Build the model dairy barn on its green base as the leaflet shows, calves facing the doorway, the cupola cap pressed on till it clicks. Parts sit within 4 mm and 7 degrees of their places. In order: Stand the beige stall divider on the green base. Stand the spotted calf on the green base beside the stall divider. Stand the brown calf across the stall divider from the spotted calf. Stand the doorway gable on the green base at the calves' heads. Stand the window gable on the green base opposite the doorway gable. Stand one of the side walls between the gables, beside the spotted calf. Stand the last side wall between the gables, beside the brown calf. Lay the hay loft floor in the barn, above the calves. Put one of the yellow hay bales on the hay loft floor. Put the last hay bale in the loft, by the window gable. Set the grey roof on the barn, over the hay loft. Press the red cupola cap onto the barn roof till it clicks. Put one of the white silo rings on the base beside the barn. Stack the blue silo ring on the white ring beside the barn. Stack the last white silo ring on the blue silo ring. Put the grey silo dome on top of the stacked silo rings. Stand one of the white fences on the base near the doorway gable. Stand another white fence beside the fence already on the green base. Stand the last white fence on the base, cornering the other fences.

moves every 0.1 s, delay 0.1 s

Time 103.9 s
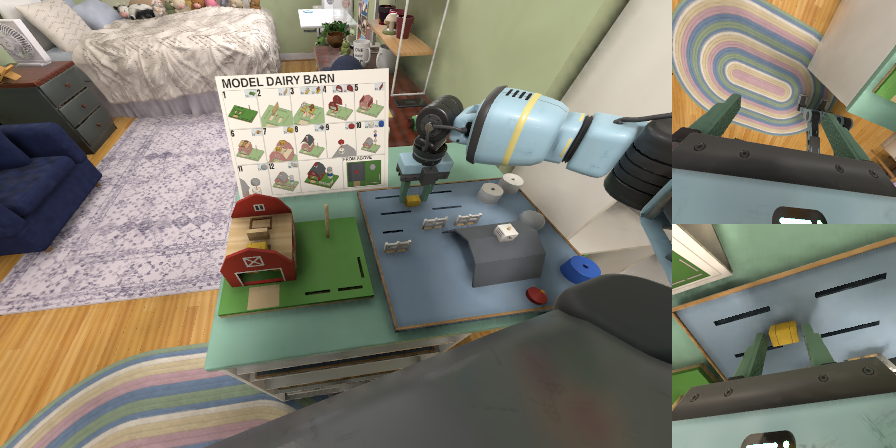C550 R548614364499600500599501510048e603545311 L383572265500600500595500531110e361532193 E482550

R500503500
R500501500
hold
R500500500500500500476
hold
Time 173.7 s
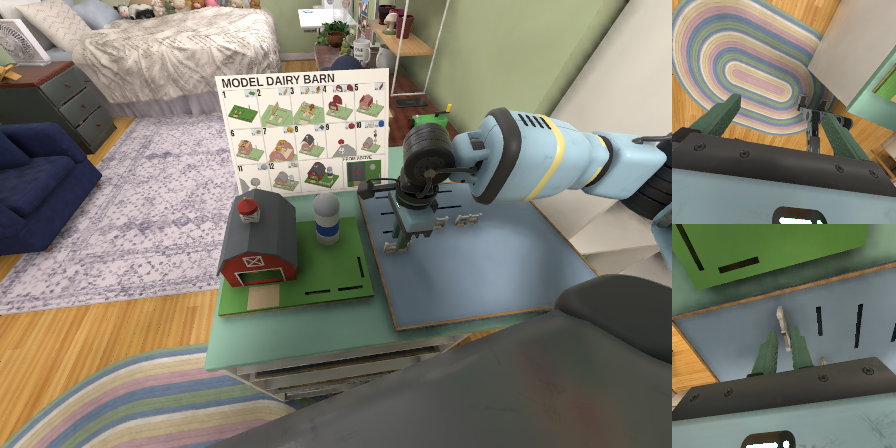C550 R533609326500600500485500599018e607548308 L384572265500600500595500531110e361532193 E482550

R500513500
R500508500
R500504500
hold
R500500500
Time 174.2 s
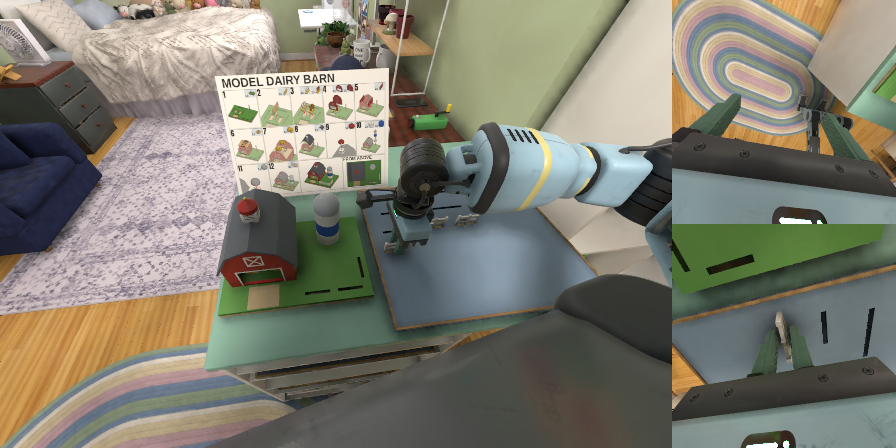C550 R532614326500600500486500599018e607551308 L384572265500600500595500531110e361532193 E482550

R500500500500500500482
hold
hold
hold
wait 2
R500492500
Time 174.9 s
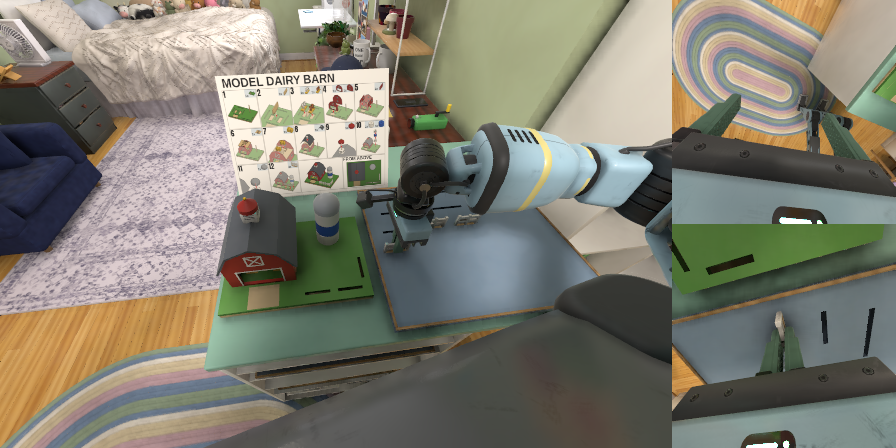C550 R532614326500600500486500599005e607551308 L384572265500600500595500531110e361532193 E482550

R498485499
R489482494
R478484487
R467489481e473494515
R461493477
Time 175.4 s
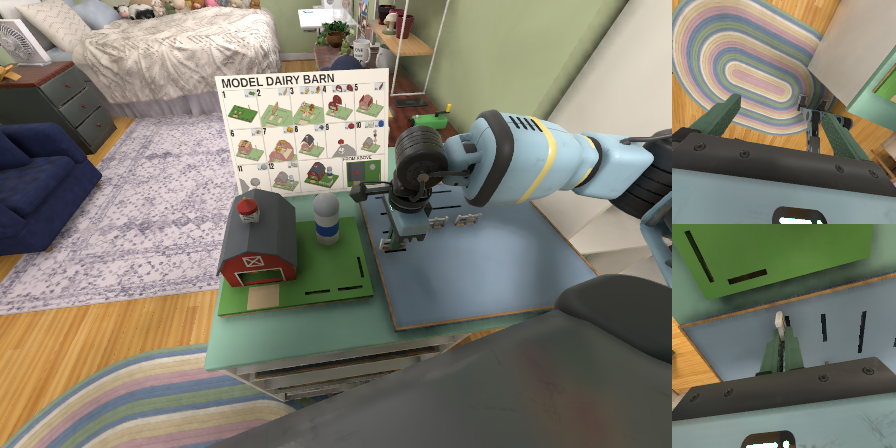C550 R528607323500600500486500599005e604549310 L383572265500600500595500531110e361532193 E482550

R458496475
R458498475
R458499475
R458500475
R460503476e457501507
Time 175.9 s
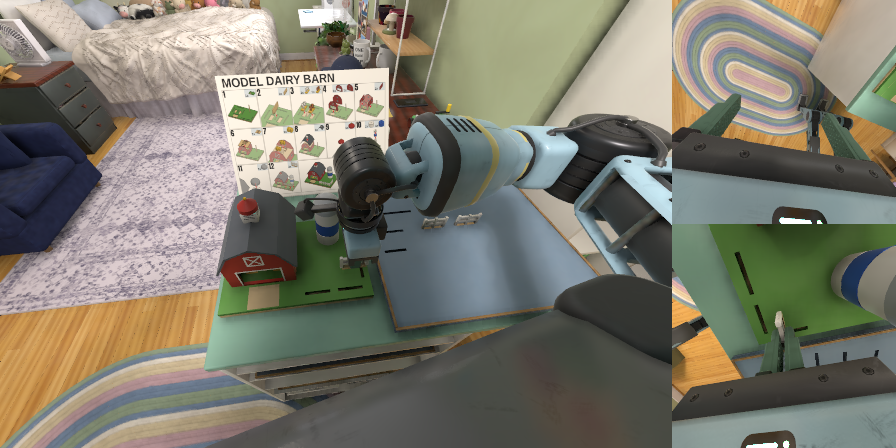C550 R505604310500600500486500599005e582549318 L384572265500600500595500531110e361532193 E482550

R465506479500500501500
R476507486
R487508492
R495505497
hold
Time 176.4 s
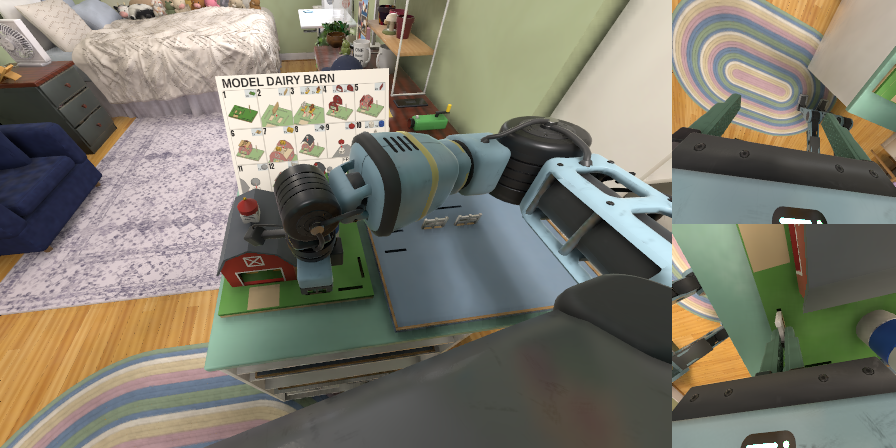C550 R490608300500600500486500599005e565551320 L384572265500600500595500531110e361532193 E482550

hold
R500501500
R501503500
R501504500499501500500
R501505500
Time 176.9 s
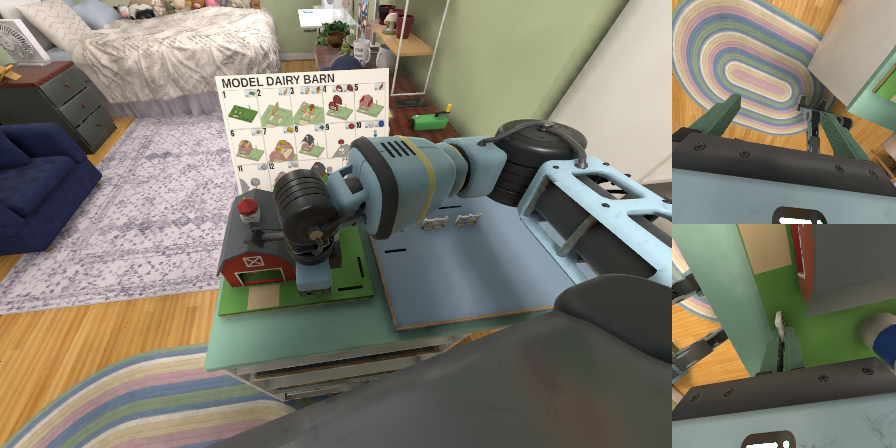C550 R490609300499600499486501599005e565551320 L384572265500600500595500531110e361532193 E482550

R501506500
R500506500
R500506500
R500506500
hold
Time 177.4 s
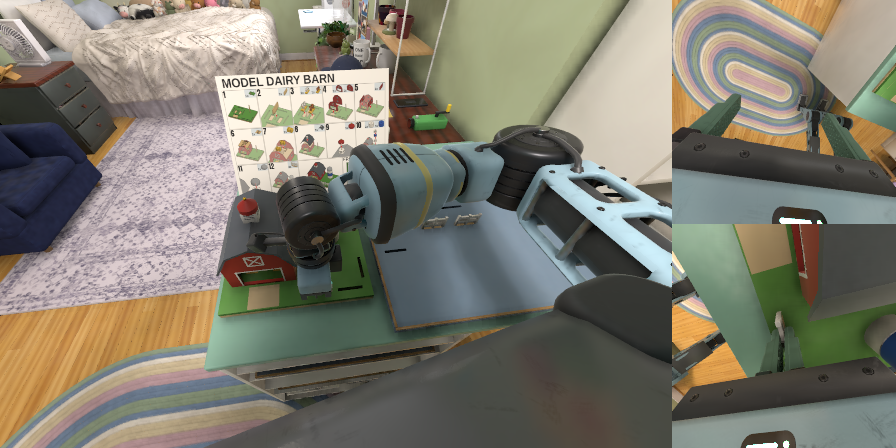C550 R490612300499600499487501599005e565553320 L383572265500600500595500531110e361532193 E482550

hold
R500500500
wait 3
R500500500500500500510
R500500500500500500509
hold
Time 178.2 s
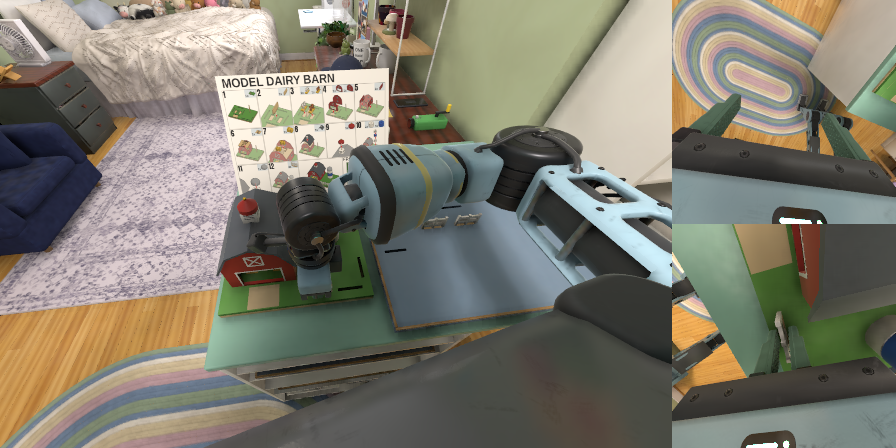C550 R490612300499600499487501599014e565553320 L383572265500600500595500531110e361532193 E482550

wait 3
R500492500
R501484500
R503479502
R508478505
R521483513
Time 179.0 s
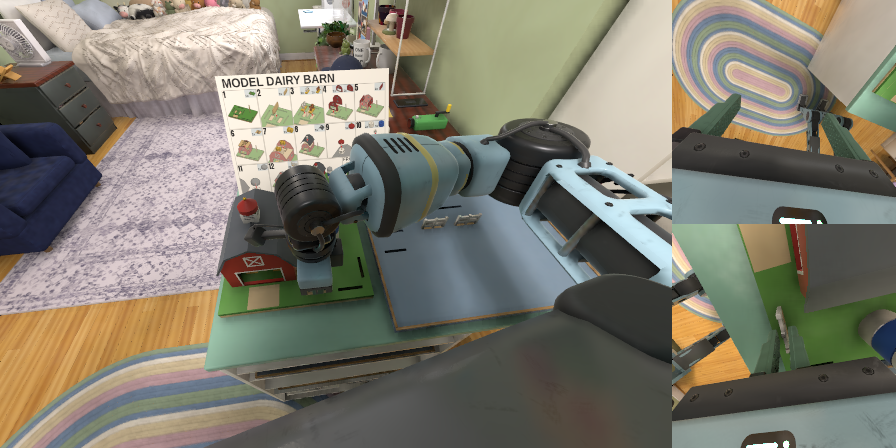C550 R490606300499600499487501599014e566550320 L384572265500600500595500531110e361532193 E482550

R534490521500500500504
R541495526
R543499527
R543501527
R543502527e543496485
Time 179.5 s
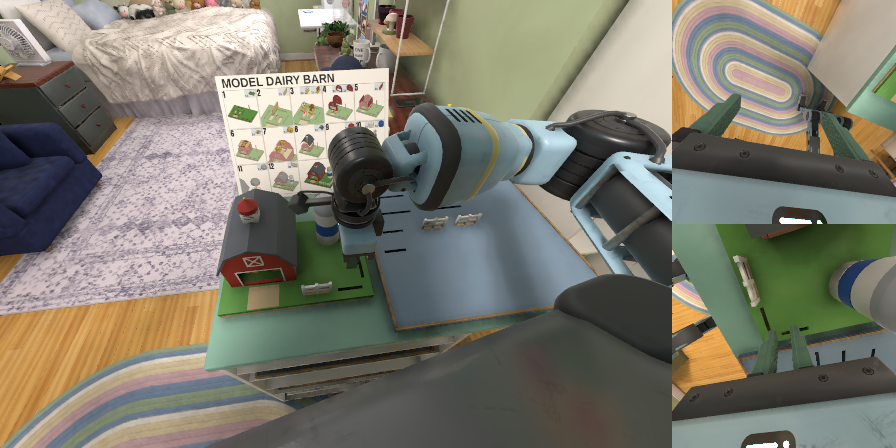C550 R508601312499600499487501599018e585547317 L383572265500600500595500531110e361532193 E482550

R543502527e539495484
R543502527
R543502527500499499500
R542501527
R543502527
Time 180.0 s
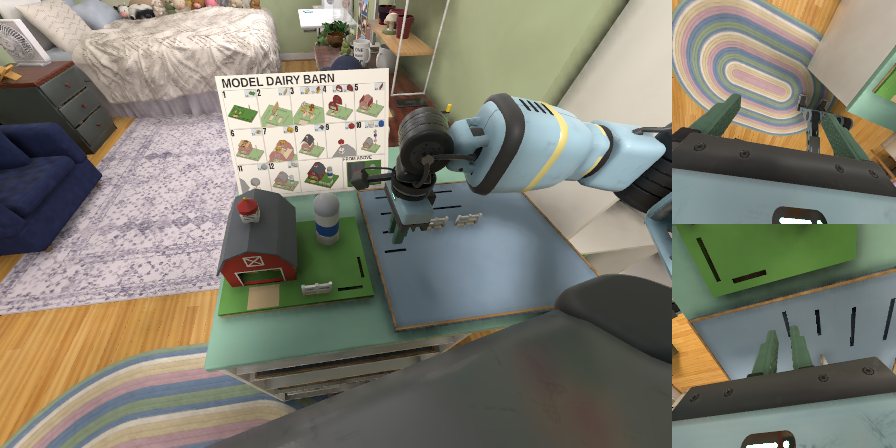C550 R529602325499600499487501599018e607546308 L383572265500600500595500531110e361532193 E482550

R543503527501500500500
R540504525
R536504522
R526505516e509497492
R515505510
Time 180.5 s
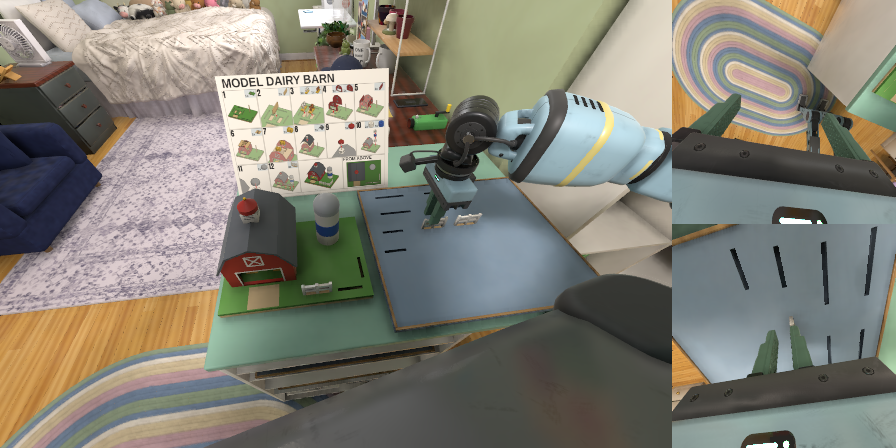C550 R554604341499600500486500599018e619547299 L383572265500600500595500531110e361532193 E482550

R507503505
hold
hold
hold
R499506500
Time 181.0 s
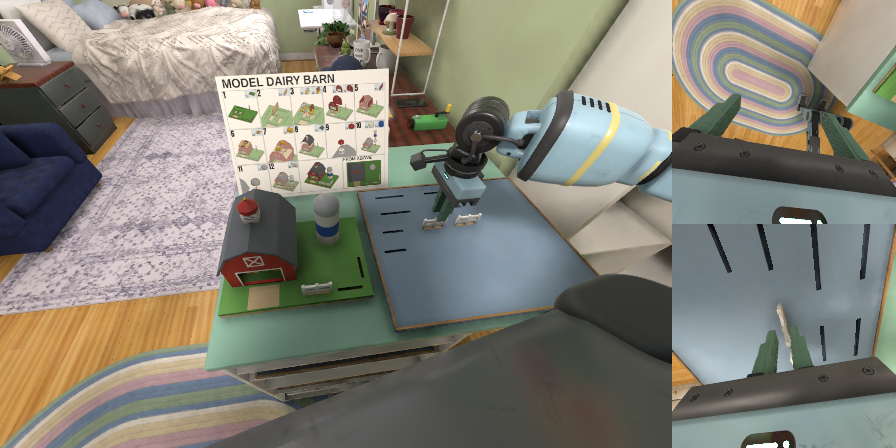C550 R558605344499600500486500599018e620546298 L383572265500600500595500531110e361532193 E482550

R499512500500499500500
R499517500
R500517500
R500514500
R500508500
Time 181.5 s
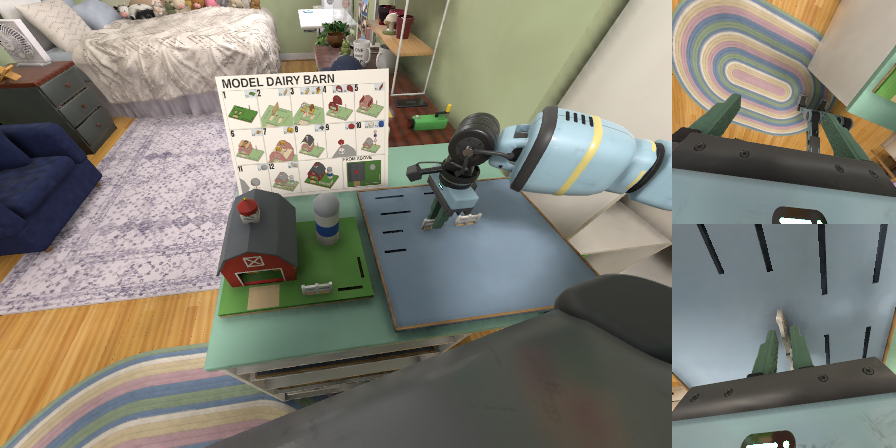C550 R558612344499600500485500599018e620548299 L383572265500600500595500531110e361532193 E482550

R500504500
hold
hold
R500500500500500500482
hold
hold
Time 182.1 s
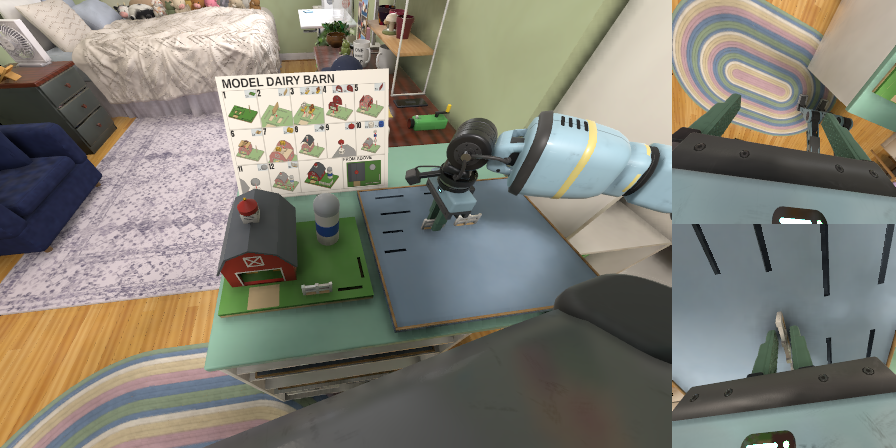C550 R557614344499600500485500599012e620549299 L383572265500600500595500531110e361532193 E482550

hold
hold
hold
R500491500
R497483498
R487480490
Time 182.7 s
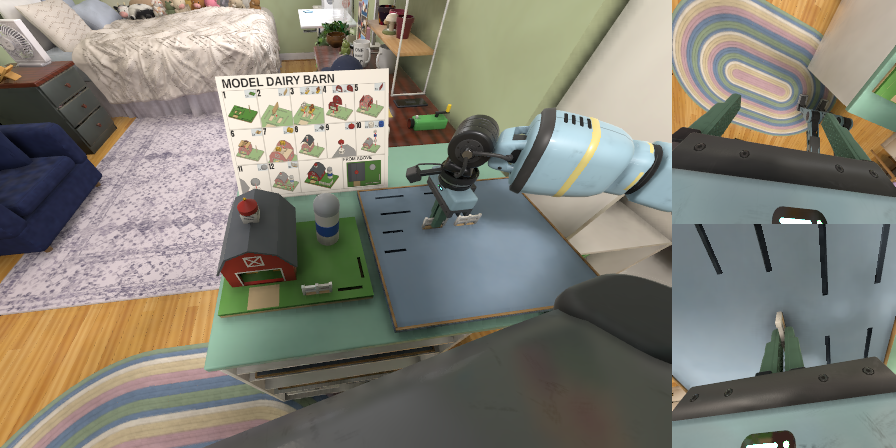C550 R557611344499600500485500599005e620549299 L383572265500600500595500531110e361532193 E482550

R476482481
R466485474
R460489470e484495514
R459493468
R458494467
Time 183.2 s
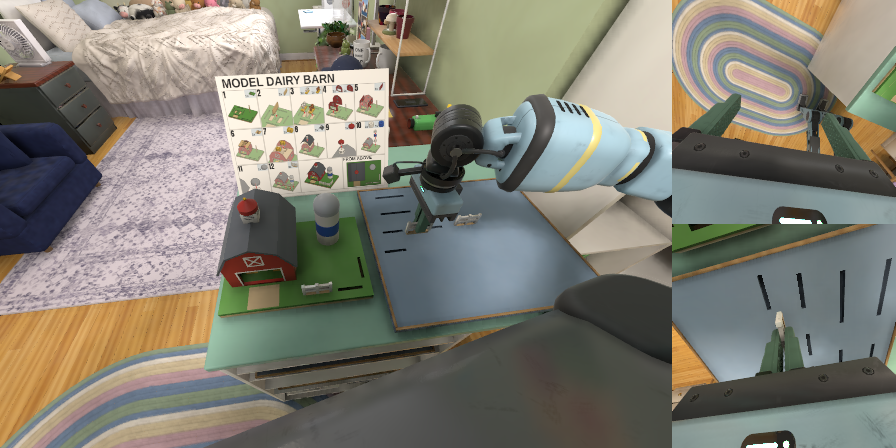C550 R544604333500600500485500599005e615546303 L383572265500600500595500531110e361532193 E482550

R458494467
R458494467
R458495467e464498519
R459495468
R461497470
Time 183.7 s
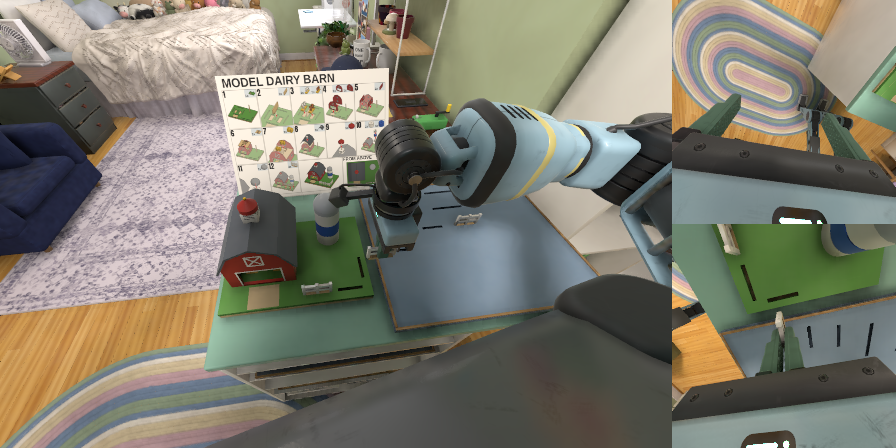C550 R519600312500600500485500599005e598546313 L384572265500600500595500531110e361531193 E482550

R466500473
R478509482
R489517492
R497520497
R499517499
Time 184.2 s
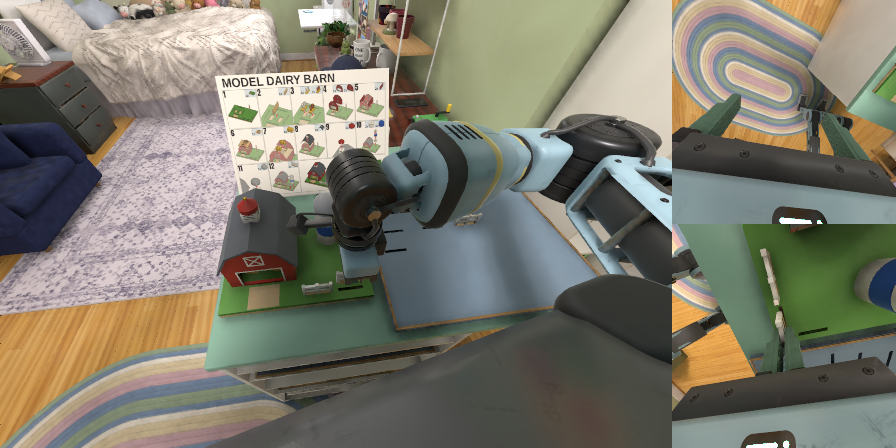C550 R506604302500600500485500599005e582549318 L384572265500600500595500531110e361532193 E482550

R500510500
hold
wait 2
R500501500
R501503500500501501500
R501505500
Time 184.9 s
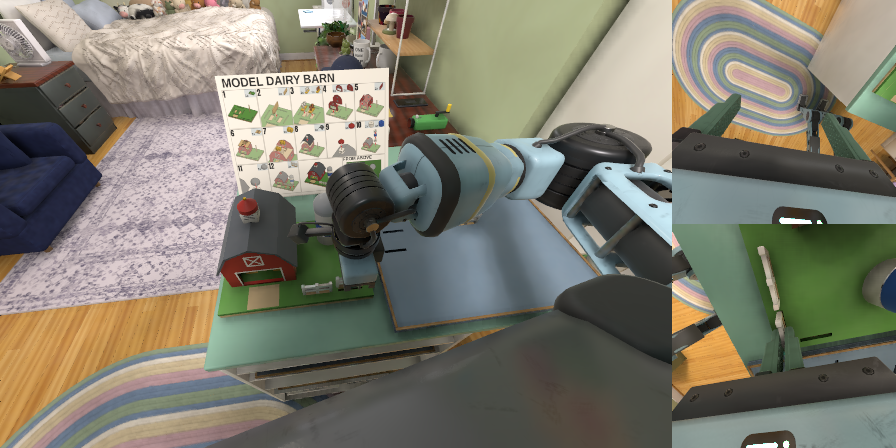C550 R506608302499600500485500599005e582551318 L384572265500600500595500531110e361532193 E482550

R501506500
R500506500
R500506500500501500500
R500506500
R500507500
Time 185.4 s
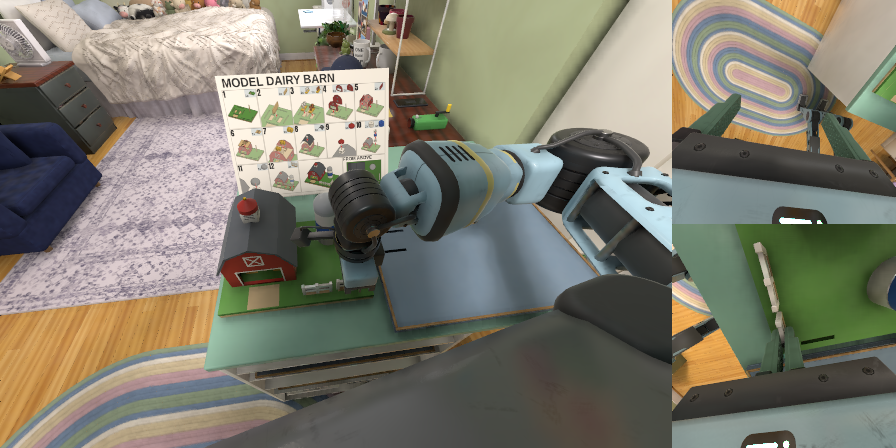C550 R506611302499600500487500599005e583553318 L384572265500600500595500531110e361532193 E482550

hold
hold
R500500500
hold
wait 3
R500500500500500500510
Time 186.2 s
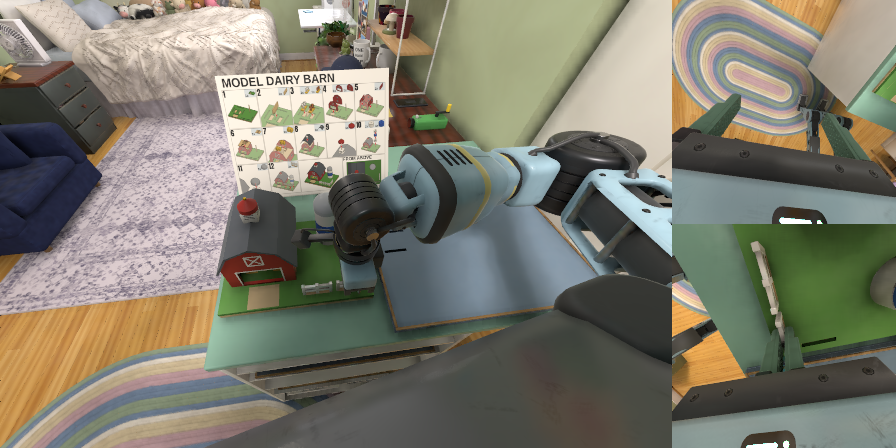C550 R506612302498600500487500599005e582554317 L384572265500600500595500531110e361532193 E482550

R500500500500500500509
hold
hold
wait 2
R500492500
R501483500
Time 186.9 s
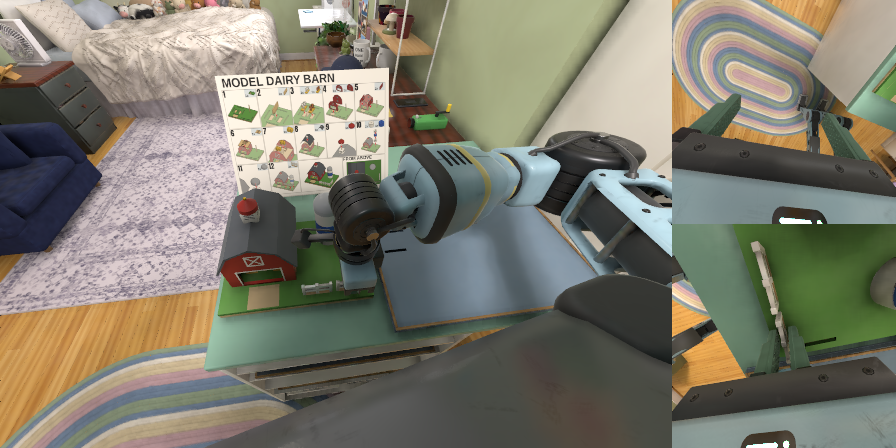C550 R506612302498600500487500599014e582554317 L384572265500600500595500531110e361532193 E482550

R504478502
R510478506
R524484514
R537490522500500500504
R544496526
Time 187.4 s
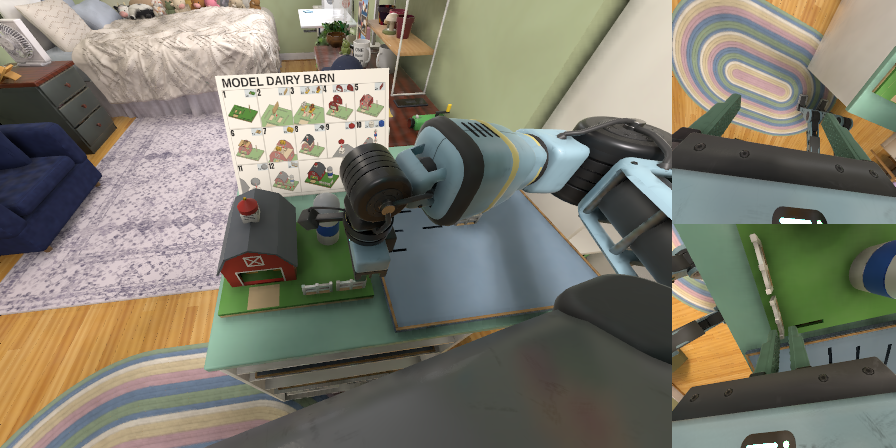C550 R512602305499600500487500599014e589549316 L384572265500600500595500531110e362532193 E482550

R545500527
R545501527e539494478
R545501527500499499500
R546502527
R546502527
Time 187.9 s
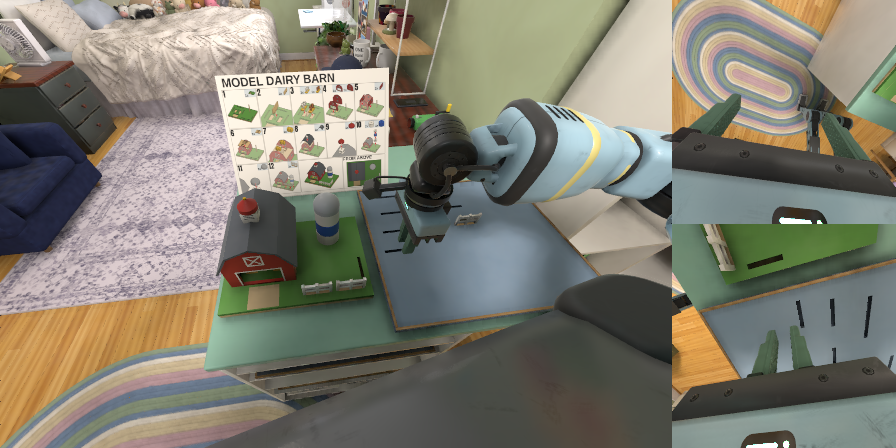C550 R536601320499600500486500599018e612546305 L384572265500600500595500531110e361532193 E482550

R545502527
R545502527
R545502527
R545502527
R543503526
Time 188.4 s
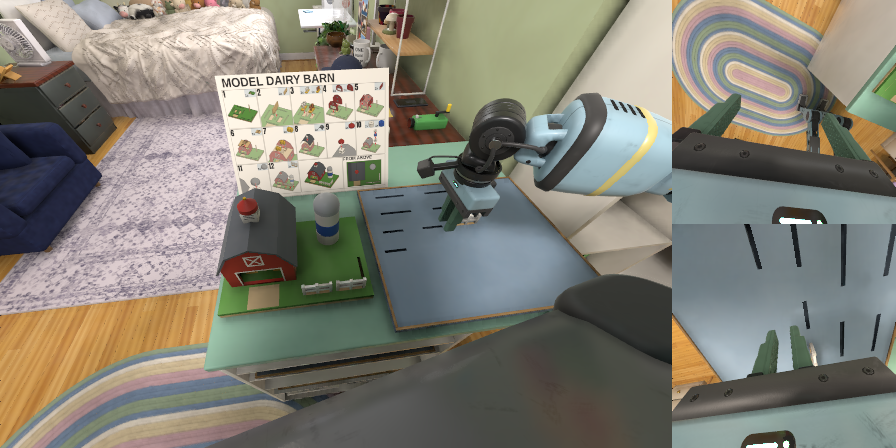C550 R558602334499600500486500599018e625546293 L384572265500600500595500531110e361532193 E482550

R538504523e507495492
R528505517e504496495
R517505510500500499500
R507504504
hold
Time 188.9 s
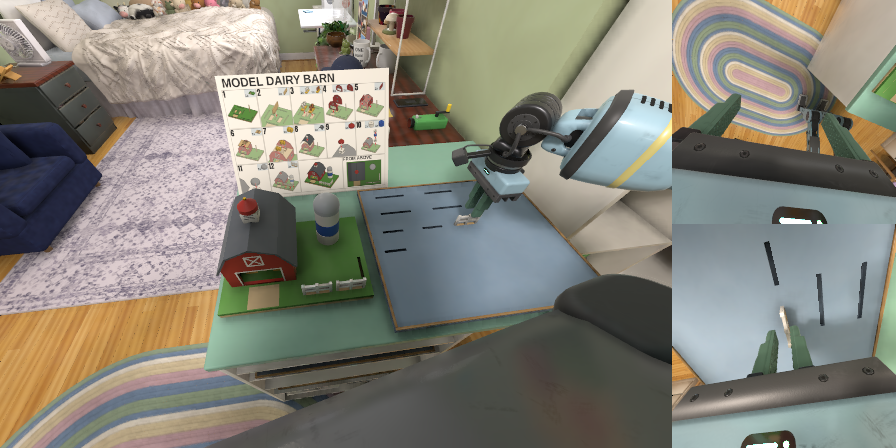C550 R578605347499600500486500599018e629545289 L383572265500600500595500531110e361532193 E482550

hold
hold
hold
R500505500
R500512500501499500500
R500517500
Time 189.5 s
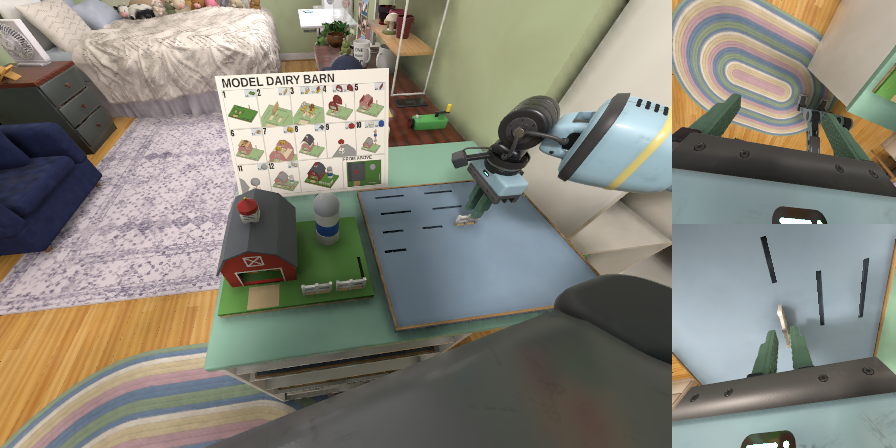C550 R579607347500600500486500599018e629545289 L384572265500600500595500531110e361532193 E482550

R500517500
R500513500
R500508500
R500504500
hold
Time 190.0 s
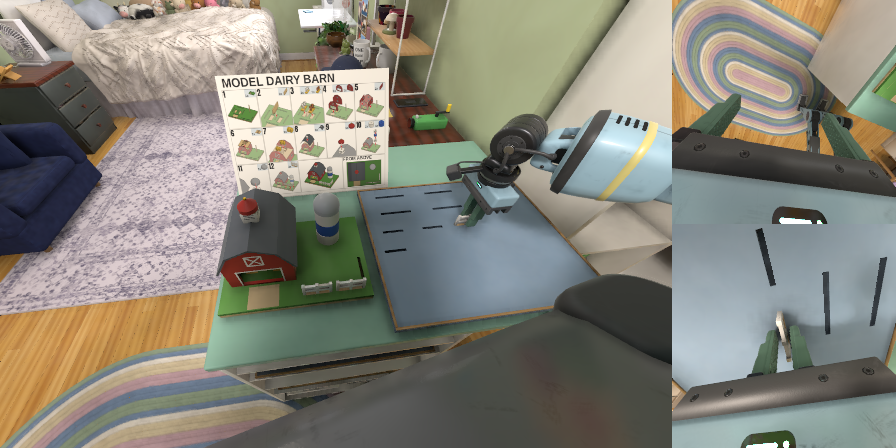C550 R578613347500600501485499599018e629547289 L384572265500600500595500531110e361532193 E482550

hold
R500500500500500500482
hold
hold
hold
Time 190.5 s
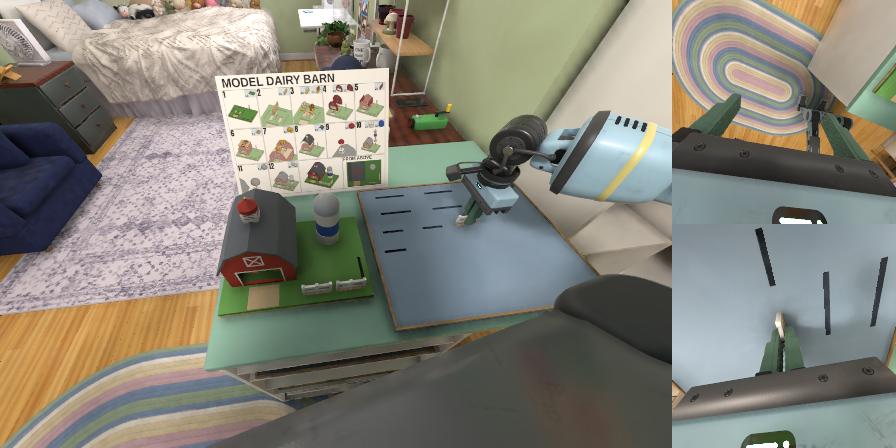C550 R578614347500600501485499599005e629547289 L384572265500600500595500531110e361532193 E482550

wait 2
R500492500
R498485499500499500500
R491485496500494500500
R483490492500489500500
R477494489499485500500
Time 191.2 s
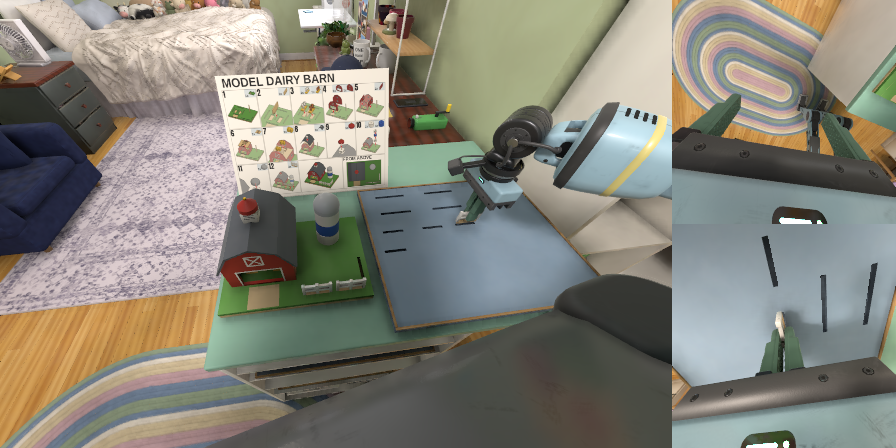C550 R577609346500600501481499598005e629546289 L383572265500600500595500531110e361532193 E482550

R473496488499482500500
R472498487500481500500
R472499487500481500500
R472500487500482500500
R472500487500482501500e488499512
